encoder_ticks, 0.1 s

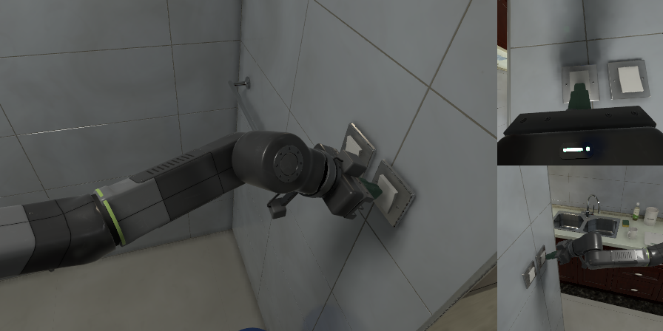R joints -65 44 45 -30 36 35, 512 683 1309, 61 62 -50, -71 70 0, 0. Torso joints 516. Camera 483 237 1713, -30 67 -68, 89 46 6
1308,2553,2562,1710,2455,2450,0,516

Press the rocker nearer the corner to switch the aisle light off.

1313,2571,2528,1725,2468,2430,1,516
